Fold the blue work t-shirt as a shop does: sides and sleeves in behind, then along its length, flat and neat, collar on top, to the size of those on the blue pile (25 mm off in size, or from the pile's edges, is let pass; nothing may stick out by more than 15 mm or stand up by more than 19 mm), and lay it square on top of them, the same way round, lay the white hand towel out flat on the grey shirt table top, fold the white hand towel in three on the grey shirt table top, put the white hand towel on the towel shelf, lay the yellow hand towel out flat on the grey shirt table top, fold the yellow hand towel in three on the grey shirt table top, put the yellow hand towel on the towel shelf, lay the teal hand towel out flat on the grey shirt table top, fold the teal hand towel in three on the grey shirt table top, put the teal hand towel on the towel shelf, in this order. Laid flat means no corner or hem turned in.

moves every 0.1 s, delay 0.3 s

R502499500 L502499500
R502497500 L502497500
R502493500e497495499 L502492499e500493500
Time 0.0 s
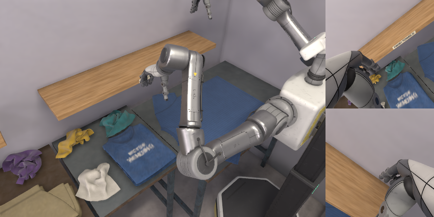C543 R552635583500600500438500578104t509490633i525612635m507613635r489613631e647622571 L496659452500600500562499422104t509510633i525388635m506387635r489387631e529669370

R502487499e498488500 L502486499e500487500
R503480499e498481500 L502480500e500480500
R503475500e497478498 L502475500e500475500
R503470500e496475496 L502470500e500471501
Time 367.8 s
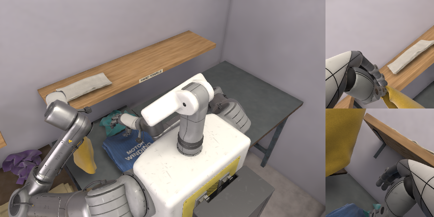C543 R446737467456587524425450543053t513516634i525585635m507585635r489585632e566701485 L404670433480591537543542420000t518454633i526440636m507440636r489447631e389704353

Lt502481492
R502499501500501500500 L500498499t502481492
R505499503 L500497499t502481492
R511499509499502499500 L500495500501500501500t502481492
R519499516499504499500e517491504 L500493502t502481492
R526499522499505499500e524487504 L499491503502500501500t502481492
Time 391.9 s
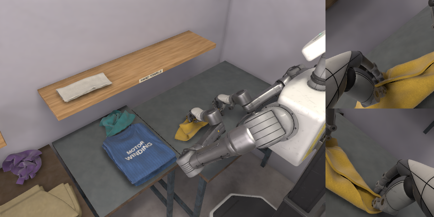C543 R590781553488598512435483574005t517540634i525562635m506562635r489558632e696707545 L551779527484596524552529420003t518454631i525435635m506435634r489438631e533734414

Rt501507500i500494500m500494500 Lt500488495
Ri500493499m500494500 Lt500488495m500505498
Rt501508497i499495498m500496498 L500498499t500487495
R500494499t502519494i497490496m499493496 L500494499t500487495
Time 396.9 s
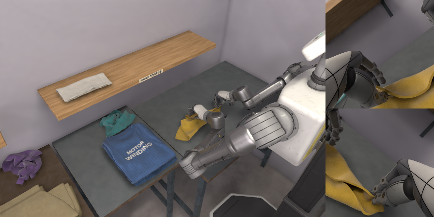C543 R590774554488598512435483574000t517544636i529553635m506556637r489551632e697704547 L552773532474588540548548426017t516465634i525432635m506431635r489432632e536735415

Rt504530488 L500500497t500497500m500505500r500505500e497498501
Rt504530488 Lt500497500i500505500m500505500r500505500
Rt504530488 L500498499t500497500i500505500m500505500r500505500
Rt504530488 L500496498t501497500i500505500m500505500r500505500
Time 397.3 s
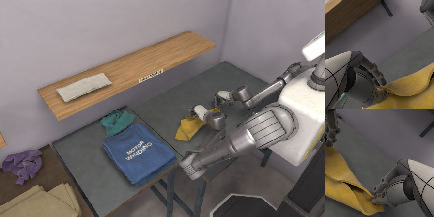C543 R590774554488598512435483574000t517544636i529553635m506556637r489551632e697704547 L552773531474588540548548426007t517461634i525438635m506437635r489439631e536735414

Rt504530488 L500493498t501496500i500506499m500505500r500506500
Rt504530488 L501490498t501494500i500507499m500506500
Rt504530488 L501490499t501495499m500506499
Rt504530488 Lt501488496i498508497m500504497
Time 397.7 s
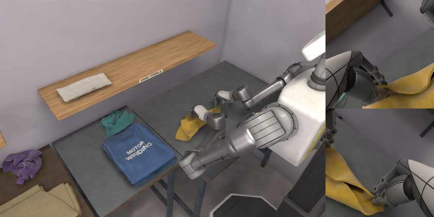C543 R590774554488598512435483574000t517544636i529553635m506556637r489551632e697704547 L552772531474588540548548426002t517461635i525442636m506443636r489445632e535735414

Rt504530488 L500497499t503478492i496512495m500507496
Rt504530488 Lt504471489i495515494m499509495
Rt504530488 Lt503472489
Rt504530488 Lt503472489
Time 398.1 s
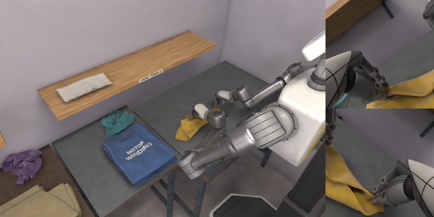C543 R590774554488598512435483574000t517544636i529553635m506556637r489551632e697704547 L552769531474588540548548426000t517461635i526445636m507445636r489449632e535735414

Rt504530488 Lt503472489
Rt504530488 Lt503472489
Rt504530488 Lt503472489
R499497499t504530488 L499498499t503472489
R498495499501500501500t504530488 L499497498t503473489
R497490499503500502500t504530488 L498493498t503473489
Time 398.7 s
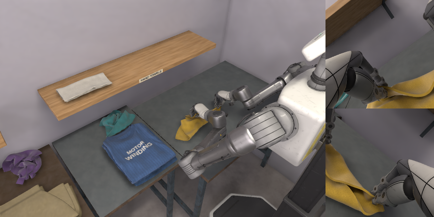C543 R590774554488598512435483574000t517544636i529553635m506556637r489551632e697704547 L552769531474588540548548426000t517460635i525445636m506446636r489449632e535735414

R496486499504500504500t504530488e499497502 L497490497t503472489
R494480500505499505500t504530488 L496485496t503472489
R492475501507499506500t504530488 L496482496t503473489
R491470501508499507500t504530488 L495478496499500500500t503473489e489492502
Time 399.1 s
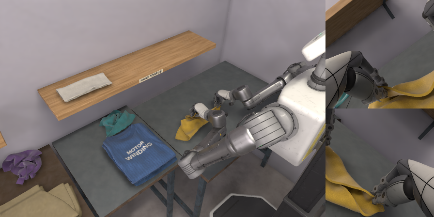C543 R589771554485598515436478573000t517544636i529553635m506556637r489551632e697704548 L552767531474588540548548426000t517460635i525445636m506446636r489449632e534734414

R490467501509499508500t504530488 L493474496t503473489e487490502
R490465501509499509500t504530488 L491471495t503472489e487489502
R491464500509499509500t504530488 L491469495t503472489e487490501
R490464500508499507500t504530488 L491468494501500500500t503473489e487490500
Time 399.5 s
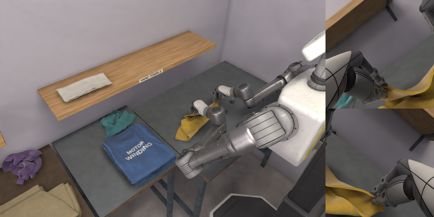C543 R585759556475594525437465569000t517544636i529553635m506556637r489551632e697703548 L549758529474588540548547426000t517460635i525445636m506446636r489449632e530731414

R488464499506499505500t504530488 L490468493502500501500t503473489
R487465497504499504500t504530488 L488468494503501502500t503473489
R488465495504499504500t504530488e490491507 L486467496504501503500t503473489
R487465494504499504500t504530488 L485465498505501503500t503473489
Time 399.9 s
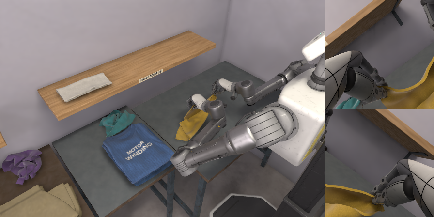C543 R580745557466587535440452564000t517544636i529553635m506556637r489551632e696701549 L546746527474588541548548426000t517460635i525445636m506446636r489449632e525728413

R487465495504499504500t504530488 L485463499505501503500t503473489e484485501
R487465496504499503500t504530488 L486463498504501503500t503473489e483484501
R488465497504499503500t504530488 L486463497504501503500t503473489e484483501
R489465498504499504500t504530488 L486464498504501503500t503473489e486484500
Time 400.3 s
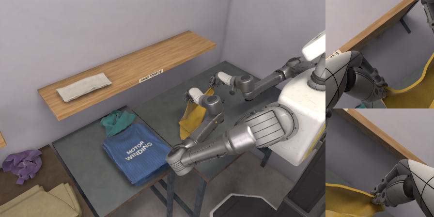C543 R574730555461584538442445561000t517544636i528553635m506556637r489551632e692698552 L540732527471584546544554429000t517460635i525445636m506446636r489449632e519723412

R489466498503499504500t504530488 L486464498505500503500t503473489e486484500
R488466500503499504500t504530488 L487465498504500503500t503473489
R487465501503499503500t504530488e486486507 L488465498504500502500t503473489
R487466502503500503500t504530488e485485507 L488466500504500502500t503473489
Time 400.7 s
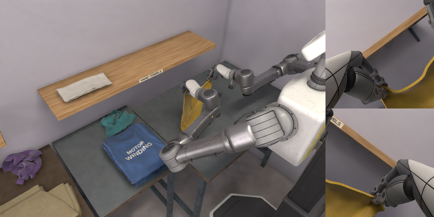C543 R569716555456580542444439557000t517544636i528553635m506556637r489551632e687694555 L533717527469580551541560432000t517460635i525445636m506446636r489449632e513716412

R487467502503500503500t504530488e484486507 L488467501504500502500t503473489
R486468503503500503500t504530488e484488506 L487468503503500502500t503473489
R485468504503500503500t504530488e483487505 L487467505503500502500t503473489
R486470505503500503500t504530488 L486469506503500503500t503473489
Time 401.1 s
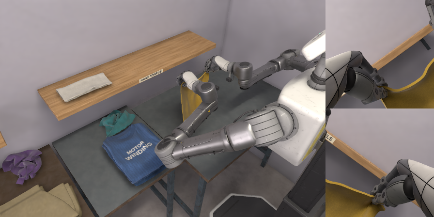C543 R563703556453576545447435554000t517544636i528553635m506556637r489551632e682688558 L528703527466576555539565435000t517460635i525445636m506446636r489449632e508710413

R488474505503500503500t504530488 L487472505503500502500t503473489
R490478504t504530488 L489477504503500502500t503473489
R492481504502500502500t504530488 L493481502503500501500t503473489
R495486503t504530488 L495487501502500501500t503473489
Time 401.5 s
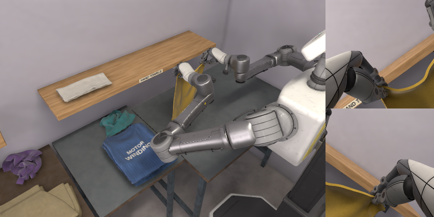C543 R557691559450572548449431551000t517544636i528553635m506556637r489551632e676683559 L522691530464573558537568437000t517460635i525445636m506446636r489449632e504703415

R497491501t504530488 L497491501t503473489
R499495500t504530488 L498495500t503473489
Rt504530488 L500497500t503473489
Rt504530488 Lt503473489
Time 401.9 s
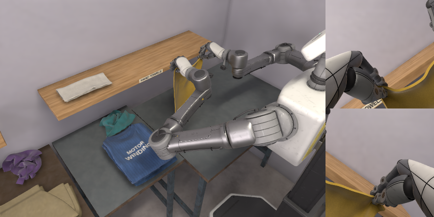C543 R554685560449571549450429550000t517544636i528553635m506556637r489551632e673681560 L519685531464571560537570439000t517460635i525445636m506446636r489449632e503701416

Rt504530488 L501499499t503473489
Rt504530488 Lt503473489
Rt504530488 Lt503473489
R501499499t504530488 Lt503473489
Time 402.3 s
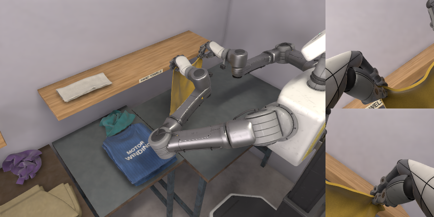C543 R554685561449571549450429550000t517544636i528553635m506556637r489551632e673681560 L519685531463571560537570439000t517460635i525445636m506446636r489449632e503701416

R502499499t504530488 Lt503473489
Rt504530488 Lt503473489
Rt504530488 Lt503473489
Rt504530488 Lt503473489
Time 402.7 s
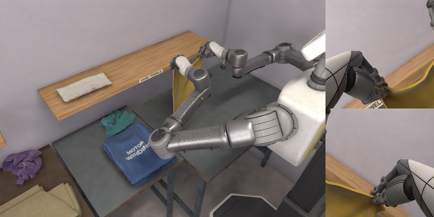C543 R554685561449571549450429550000t517544636i528553635m506556637r489551632e673681560 L519685531463571560537570439000t517460635i525445636m506446636r489449632e503701416

Rt504530488 Lt503473489
Rt504530488 Lt503473489
Rt504530488 Lt503473489
Rt504530488 Lt503473489
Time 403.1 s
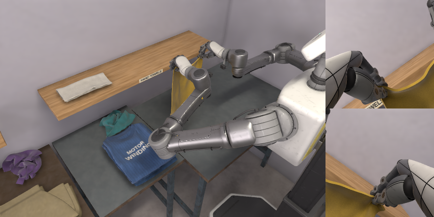C543 R555685561449571549450429550000t517544636i528553635m506556637r489551632e673681560 L519685531463571560537570439000t517460635i525445636m506446636r489449632e503701416

Rt504530488 Lt503473489
Rt504530488 Lt503473489
Rt504530488 Lt503473489
Rt504530488 Lt503473489
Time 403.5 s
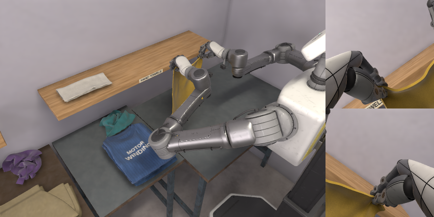C543 R555685561449571549450429550000t517544636i528553635m506556637r489551632e673681560 L519685531463571560537570439000t517460635i525445636m506446636r489449632e503701416

Rt504530488 Lt503473489
Rt504530488 Lt503473489
Rt504530488 Lt503473489
Rt504530488 Lt503473489
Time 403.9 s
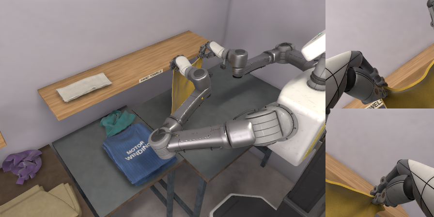C543 R555685561449571549450429550000t517544636i528553635m506556637r489551632e673681560 L519685531463571560537570439000t517460635i525445636m506446636r489449632e503701416

Rt504530488 Lt503473489
Rt504530488 Lt503473489
Rt504530488 Lt503473489
Rt504530488 Lt503473489
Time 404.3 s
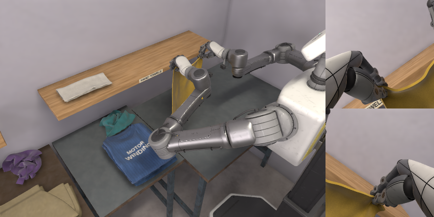C543 R555685561449571549450429550000t517544636i528553635m506556637r489551632e673681560 L519685531463571560537570439000t517460635i525445636m506446636r489449632e503701416

Rt504530488 Lt503473489
Rt504530488 Lt503473489
Rt504530488 Lt503473489
Rt504530488 Lt503473489
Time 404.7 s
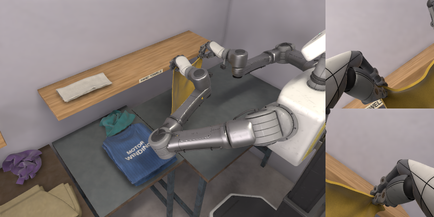C543 R555685561449571549450429550000t517544636i528553635m506556637r489551632e673681560 L519685531463571560537570439000t517460635i525445636m506446636r489449632e503701416

Rt504530488 Lt503473489
Rt504530488 Lt503473489
Rt504530488 Lt503473489
Rt504530488 Lt503473489
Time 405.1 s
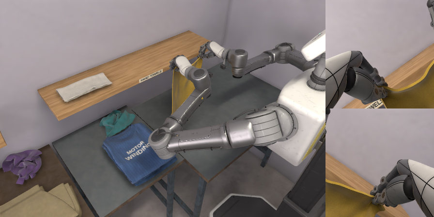C543 R555685561449571549450429550000t517544636i528553635m506556637r489551632e673681560 L519685531463571560537570439000t517460635i525445636m506446636r489449632e503701416

Rt504530488 Lt503473489
Rt504530488 Lt503473489
Rt504530488 Lt503473489
Rt504530488 Lt503473489
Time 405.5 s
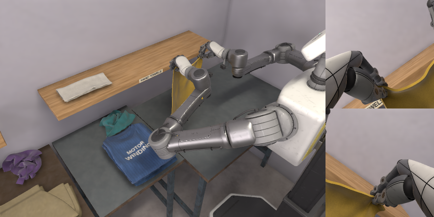C543 R555685561449571549450429550000t517544636i528553635m506556637r489551632e673681560 L519685531463571560537570439000t517460635i525445636m506446636r489449632e503701416

Rt504530488 Lt503473489
R500499499t504530488 L500499499t503473489
R499500501t504530488 L498500501t503473489e498497500
R497502503t504530488 L496502503t503473489
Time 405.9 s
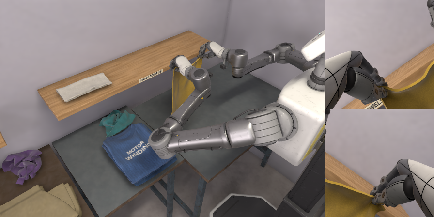C543 R555685561449571549450429550000t517544636i528553635m506556637r489551632e673681560 L519685531463571560537570439000t517460635i525445636m506446636r489449632e503701416

R495504507t504530488e498499500 L493506507t503473489
R493508510t504530488e498500500 L492510509t503473489
R493512511t504530488 L491513509t503473489
R494518508t504530488 L492517506t503473489
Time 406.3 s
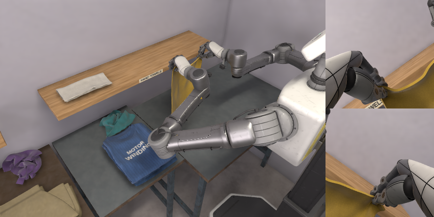C543 R553686562449571549450429550000t517544636i528553635m506556637r489551632e673681560 L517686533463571560537570439000t517460635i525445636m506446636r489449632e503700416

R498524503t504530488 L496523501t503473489
R503530497t504530488e504518494 L501529496t503473489e507515490
R507533493t504530488e506520493 L506533491t503473489e508517487
R510534489500500500500t504530488e507521492 L508535488500500500500t503473489e509519485
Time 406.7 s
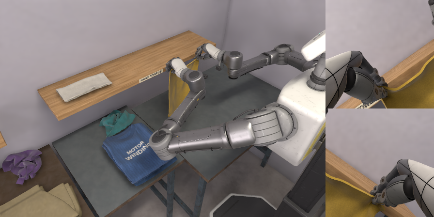C543 R551693566449571549450430550000t517544636i528553635m506556637r489551632e673685559 L514693536463571560537570439000t517460635i525445636m506446636r489449632e504704414

R512535485499500499500t504530488e508521491 L511534486499500499500t503473489e511520485
R513531482t504530488e508519491 L514531485t503473489e511518486
R514529481499500499500t504530488e508518491 L516529483499500499500t503473489
R515528480498500499500t504530488e509518491 L518530480498500499500t503473489
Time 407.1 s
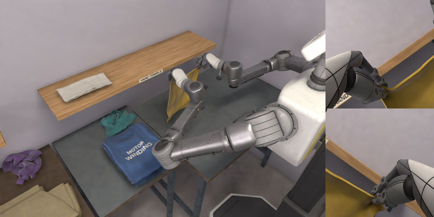C543 R554707562449571549450430551000t517544636i528553635m506556637r489551632e676693556 L517708532464572560537570439000t517460635i525445636m506446636r489449632e508711408

R517527479498500499500t504530488e510518491 L518529478t503473489
R519527477499500499500t504530488e511518490 L518528476499500499500t503473489
R521527475499500498500t504530488e512518489 L519526475499500499500t503473489
R521526474t504530488e511517488 L520525475498500499500t503473489
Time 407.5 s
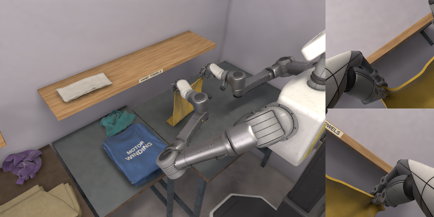C543 R560719554450573547449432552000t517544636i528553635m506556637r489551632e680700552 L523720524464573558538568437000t517460635i525445636m506446636r489449632e512718401

R520526473499500499500t504530488e510518488 L521526475498500499500t503473489
R519527473499500499500t504530488e510518487 L522527474t503473489
R519528473499500498500t504530488e510519486 L522528475498500499500t503473489
R520528474499500498500t504530488e511518485 L522528475t503473489
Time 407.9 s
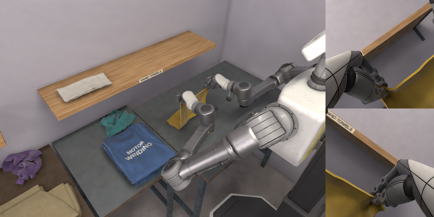C543 R568731544451574546448433553000t517544636i528553635m506556637r489551632e685708547 L531731514466575557539566436000t517460635i525445636m506446636r489449632e518724392

R520527475498500499500t504530488e512516486 L521527475498500499500t503473489
R519527477498500499500t504530488e512514486 L520527474t503473489
R518528478t504530488e511514486 L519528475498500499500t503473489
R517529478499500498500t504530488e510514485 L518529476t503473489
